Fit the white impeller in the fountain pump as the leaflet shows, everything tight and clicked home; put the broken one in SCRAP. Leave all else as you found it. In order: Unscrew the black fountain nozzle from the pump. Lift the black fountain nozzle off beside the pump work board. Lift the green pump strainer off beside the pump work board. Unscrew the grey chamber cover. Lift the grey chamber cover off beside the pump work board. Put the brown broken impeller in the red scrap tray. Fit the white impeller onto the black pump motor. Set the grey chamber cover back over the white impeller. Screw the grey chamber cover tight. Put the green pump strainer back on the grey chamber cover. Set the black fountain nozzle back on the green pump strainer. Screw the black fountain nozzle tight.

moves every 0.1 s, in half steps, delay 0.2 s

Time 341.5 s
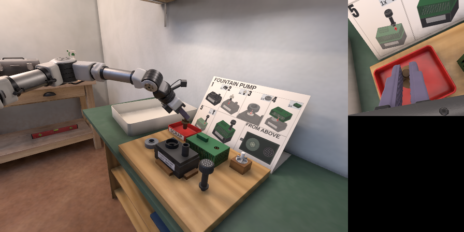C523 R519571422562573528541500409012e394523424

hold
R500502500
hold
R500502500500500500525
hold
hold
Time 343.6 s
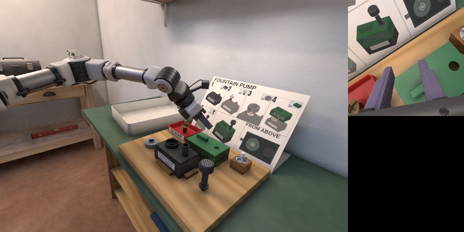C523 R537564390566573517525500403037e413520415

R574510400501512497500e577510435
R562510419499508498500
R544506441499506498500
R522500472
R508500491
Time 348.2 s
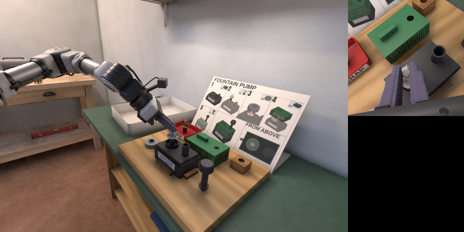C523 R503559373569571511516500401012e392514422

hold
hold
hold
R500514500
R501526502
R500532500
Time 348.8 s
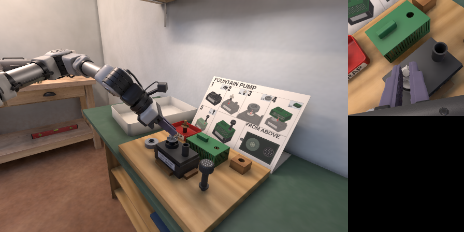C523 R504562373569571511516500401012e392515423

R500530500
R500526500
R500520500
R500518500
hold
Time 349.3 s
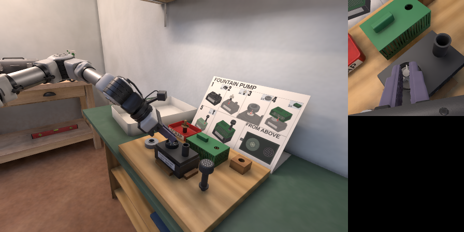C523 R503568373570570512516500401012e393519423

hold
R500508500
R500498500
hold
R500496500
hold
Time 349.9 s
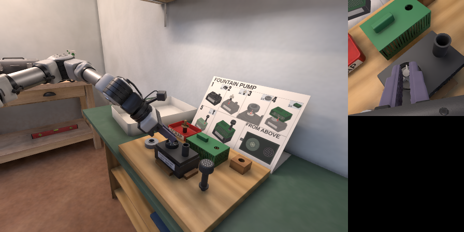C523 R503568373570571511516500401012e393520423

hold
R500496500500500500540
R500496500500500500540
R500496500500500500540
R500500500500500500540
R500502500500500500537
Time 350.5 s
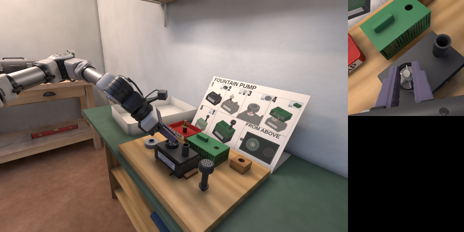C523 R504568373569571511516500401026e393519423

hold
hold
hold
R494488500e493484498
R480464498497496503500
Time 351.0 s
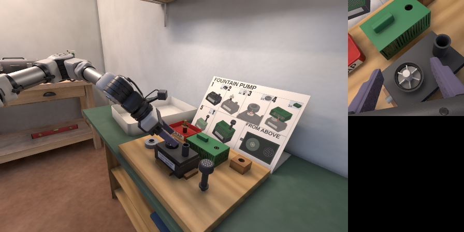C523 R504568373569571511516500401070e393519423

R465454507487486511500
R454468528473474521500
R454490547464460531500
R459504554461452536500
R462512552462446538500
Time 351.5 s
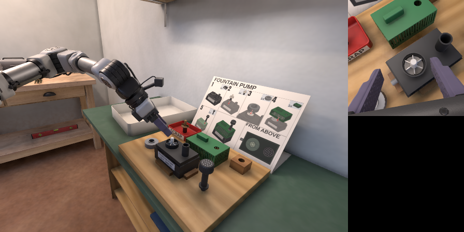C523 R496561377560579510529490405070e388514423

R464514550464442539500
R465520547471440541500
R466528545476440542500
R470544537482442540500
R473560528485446537500
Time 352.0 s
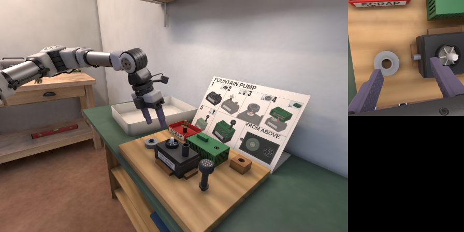C523 R487564390526597505575483436070e388512423

R482566516490458528500
R490562509497476518500
R496544501
R500522500501498502500
hold
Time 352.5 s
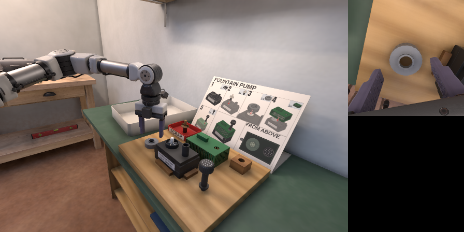C523 R482579395500600500595500468070e395515422

hold
hold
R500516500
R500534500
R500542500
R500536500
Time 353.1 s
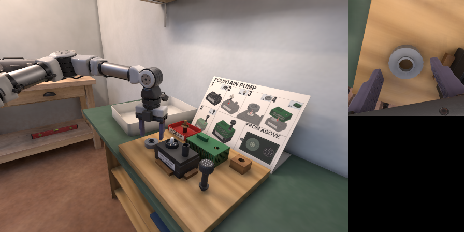C523 R482581395500600500595500469070e396517422

R500522500
hold
hold
hold
R500500500500500500460
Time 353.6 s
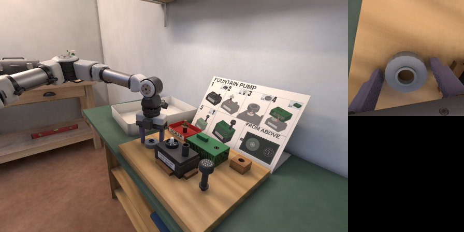C523 R482588395500600500595500468070e397520422

R500500500500500500460
R500500500500500500460
hold
R500500500500500500460
R500500500500500500490
R500484500500500500490
R500456500500500500490
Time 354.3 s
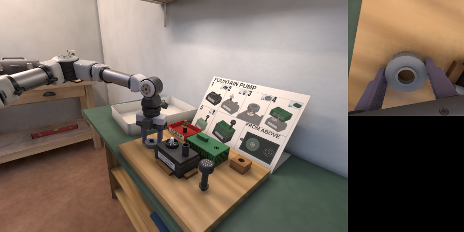C523 R482588395500600500595500468055e397520422

R502422499500498500500
R503396495500494500500
R518390479500492500500
R542404455500490500500
R565436430500488500500
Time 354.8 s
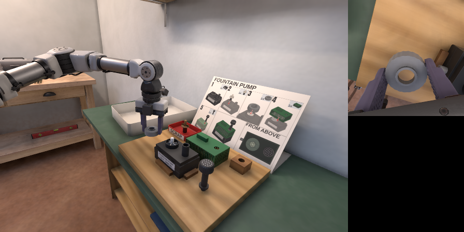C523 R482574395500600500595500470055e396513421

R579470415500488500500
R574502419500490500500
R556528439
R533544466499496498500
R513548487
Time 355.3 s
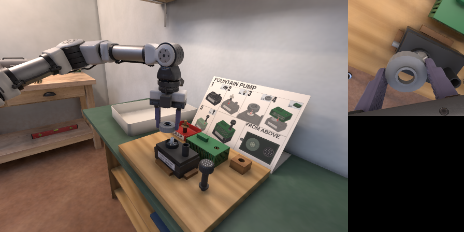C523 R499561376499600500598501480055e414506410

R503536497
R500518500
hold
hold
hold
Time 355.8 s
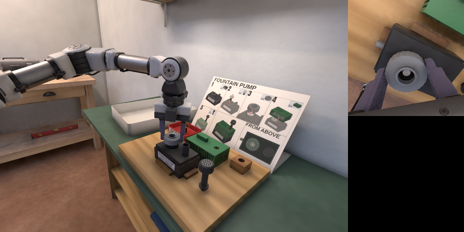C523 R502570373500600500598500481055e418510408

R499510503
R499520503500508500500
R501520502500546500500
R500510500501590502500
R497502499501614502500
R497502499501620502500
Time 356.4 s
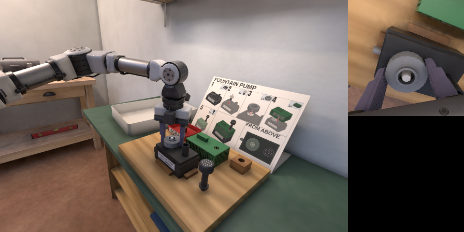C523 R502572374501600500592499461055e418512409

R496502501501622502500e504526505
R496502501501622502500
R496502501503620501500
R496502501503620501500
R494502502503622503500
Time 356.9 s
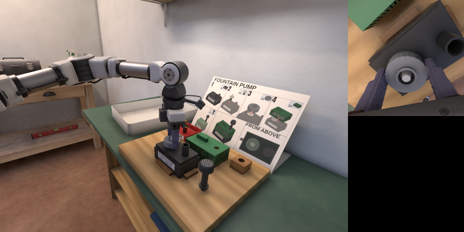C523 R502572373501600499512499401055e419518410

R495502504503622503500
R495502504503620501500
R496502506503620501500
R496502506503620501500
R497502505503620501500
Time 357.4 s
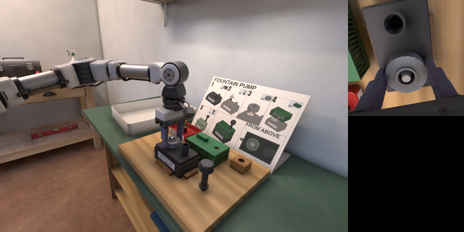C523 R502573373501600499419500441055e420521410

R498502507503620501500
R498502507502622499500
R498502507502620499500
R500502506502620499500
R500502506502620499500e499514503
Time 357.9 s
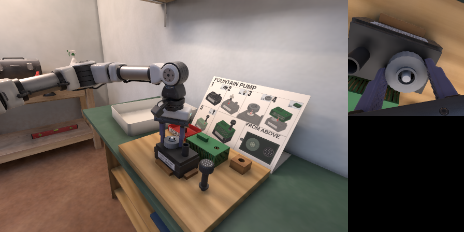C523 R502573373500600499409500542055e420523411

R502502506502614499500
R502500506502574499500
hold
hold
hold
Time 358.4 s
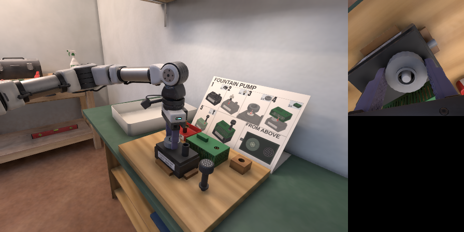C523 R502573373500600500472500596055e420526411

R501500504502500499511
hold
hold
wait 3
R500500500500474500500
R500500500499430498500
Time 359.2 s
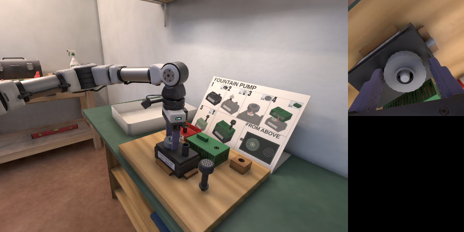C523 R502573374500600500472500596066e420526411

R500500500499396498500
R500500500500382500500
R502500499500380500500
R502498499499380498500
R500498500499380498500
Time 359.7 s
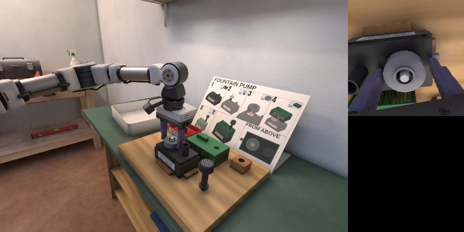C523 R502573374500600500421500561066e420524411

R498500501500380500500
R500500500500380500500e498498501
R500500500502380499500
R500500500501380497500
R500500500499380498500
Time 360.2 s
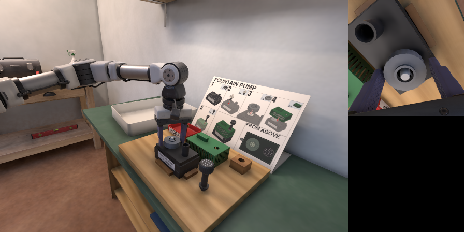C523 R502573374500600500408500461066e420522411

R500498500499380498500
R500500500500380500500
R500500500500380500500
R500500500499380498500
R500498500499380498500
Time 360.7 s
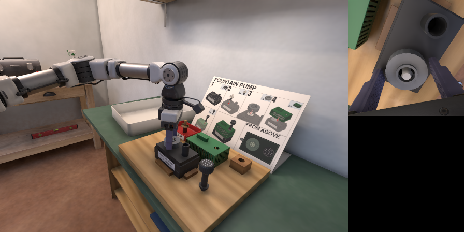C523 R502573374500600500489500401066e419519410

R500500500500380500500
R500498500500380500500
R500500500500380500500
R500500500502406499500
R500500500500450500500
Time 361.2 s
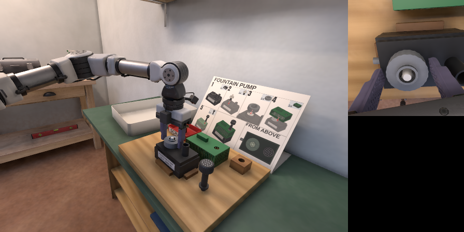C523 R502573374500600500581500442066e419515410

R500500500500486500500
hold
hold
R500500500500500500460
R500500500500500500460
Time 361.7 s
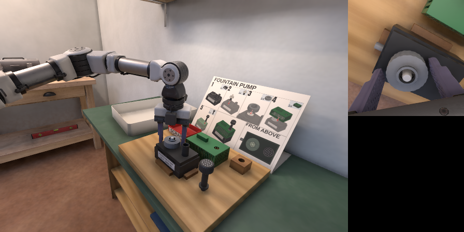C523 R502573374500600500598500481066e419512409

R502500499500500500460
hold
R500500500500500500460
R500500500500500500490
R500500500500526500490
R500500500500572500490
R500500500500606500500
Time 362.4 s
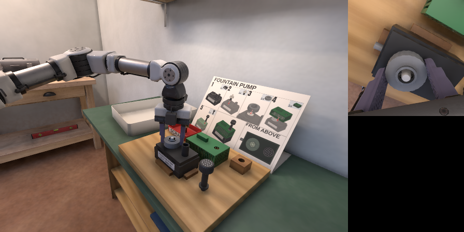C523 R502573374500600500598500481055e419512409

R498500501501618502500
R498502501501620502500
R498502501501620502500
R498502501501620502500
R498502501501620502500
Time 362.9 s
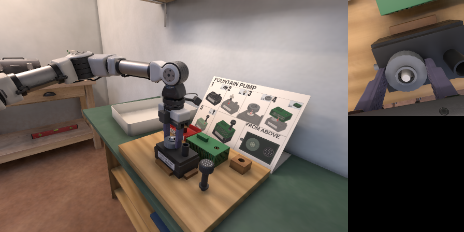C523 R502573373501600500551499414055e419516410

R496502501501620502500e504518501
R497502503501620502500
R497502503503620501500
R497502503503620501500
R497502503503620501500
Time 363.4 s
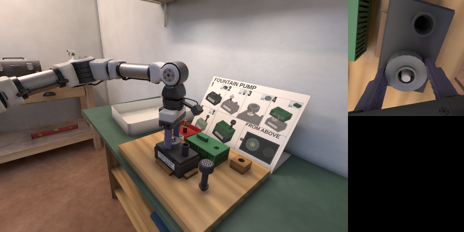C523 R502573373501600499460500409055e419520410

R499502504503620501500
R499502504501620502500
R499502504501618502500
R499502504503618501500
R499502504503620501500
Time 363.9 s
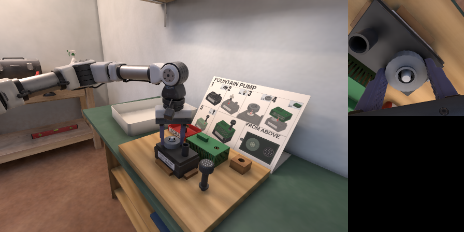C523 R502573373500600499400500491055e420523411

R499502504503620501500
R501502504501620502500e506512498
R501502504503594501500
R501502504503550501500
hold
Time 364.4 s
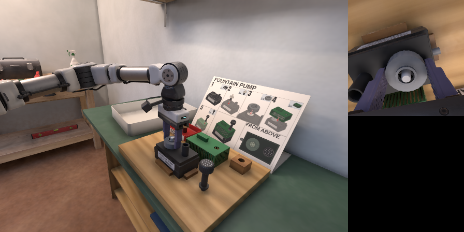C523 R502573373500600499452501588055e420525411

hold
hold
R501502502502500499510
hold
hold
hold
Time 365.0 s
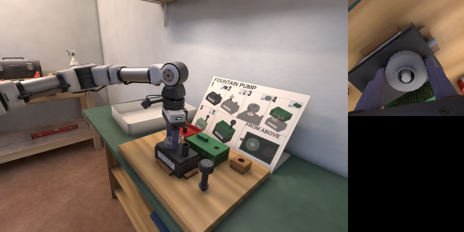C523 R502573373500600499473501596055e420526411

R500498500500474500500
R500498500500428500500
R500500500500394500500
R500500500500382500500
R500500500500380500500
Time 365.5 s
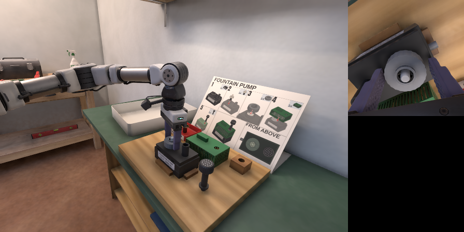C523 R502573374500600500453500588065e420525411

R500500500500380500500e498496501
R500500500502380499500
R500500500502380499500
R500500500499380498500
R500500500499380498500
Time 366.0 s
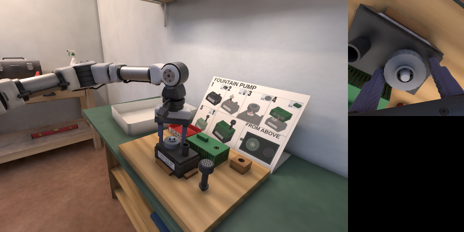C523 R502573374500600500400500502065e420523411

R500500500499380498500
R502498499500380500500
R500500500500380500500
R500500500502380499500
R500500500501380497500
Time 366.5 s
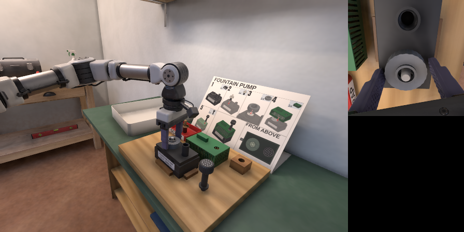C523 R502573374500600500440500420065e420520410

R500500500499380498500e498494501
R500500500499380498500
R500500500500380500500
R500500500500380500500
R500498500500380500500
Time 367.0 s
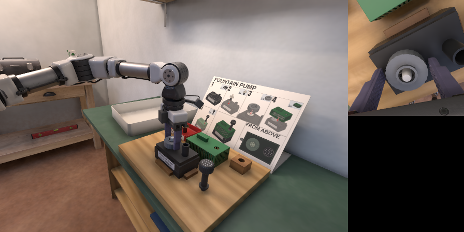C523 R502573374500600500550500414065e419517410

R500500500502406499500
R500500500502452499500
R500500500500486500500
hold
R500500500
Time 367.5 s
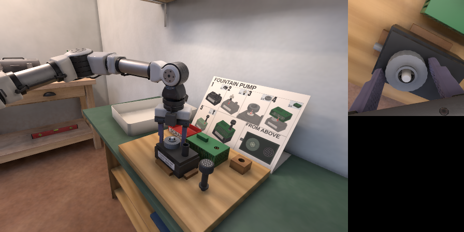C523 R502573374500600500598500480065e419513409

R500500500500500500460
R500500500500500500460
R500500500500500500460
hold
R500500500500500500460
R500500500500500500490
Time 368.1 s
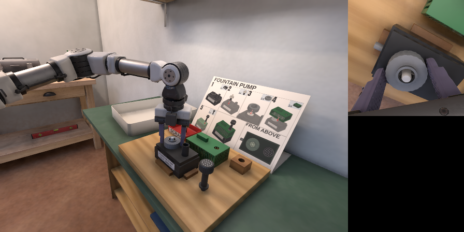C523 R502573374500600500598500481056e419513409

R500502500500528500490
R500502500500574500490
R500502500500610500500
R500502500500622500500
R500502500501624502500
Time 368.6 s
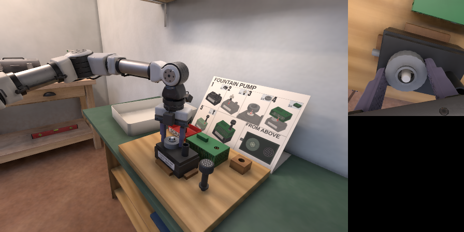C523 R502573374500600500587500451055e419514409

R498502501501624502500
R498502501501626502500
R499502503501626502500
R499502503501624502500
R499502503501624502500e504518501
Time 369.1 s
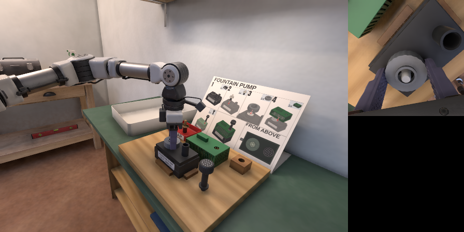C523 R502573373501600500496500400055e419518410

R499502503501624502500
R499502503501624502500
R499502504501624502500
R499502504501626502500
R499502504503626501500
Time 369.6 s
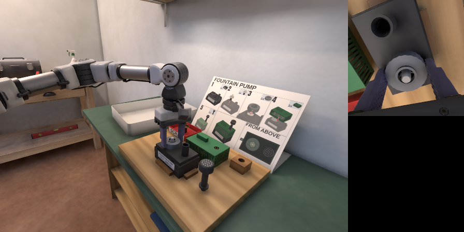C523 R502573373501600499409500458055e420522411

R499502504503624501500
R499502504503624501500
R501502504501624502500
R501502504503614501500e506514498
R501502504503598501500
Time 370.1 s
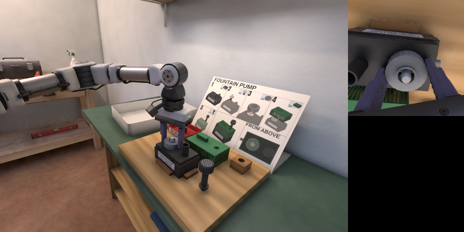C523 R502573373501600499422501563055e420524411

R501502504503568501500
R501502504503534501500
hold
hold
R501502502502512499500
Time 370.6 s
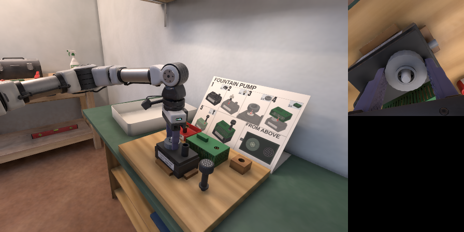C523 R502573373500600499471501596056e420527411

R501502502503518501500
R499502503
R499502503
R499502503502504499500
hold
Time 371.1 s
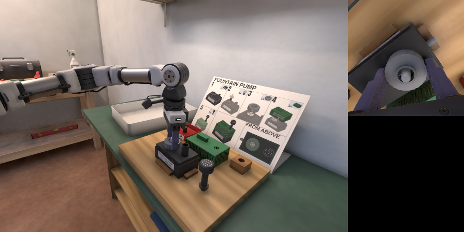C523 R502573373500600500477500597056e421526411

hold
R499502503501504502515
hold
hold
hold
R500494500
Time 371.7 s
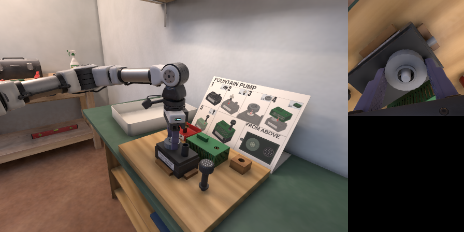C523 R502573373500600500478500598056e421527411

R500470500500498500500
R500444500501490497500
R503444501505458490500
R503458501508422485500
R505472503506398479500
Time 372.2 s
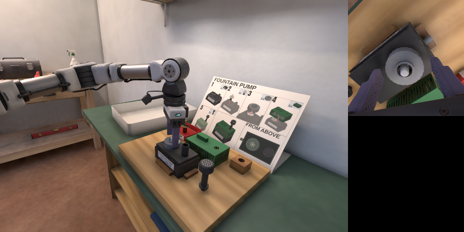C523 R502568374500600500477500597071e421524410

R507476502505392475500
R506480500501392472500
R508482499498394469500
R508482499495394466500e489488504
R508482497490396463500
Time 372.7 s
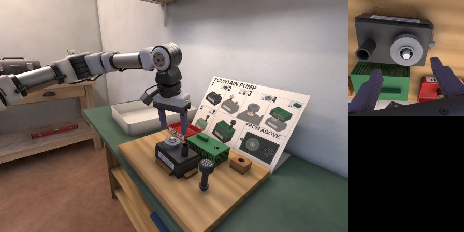C523 R503560374514598511413507549071e417516411

R509484495487396460500
R509486497484398459500
R509486495481400456500
R509486495478402452500e499504503
R510486492474402452500e506512500
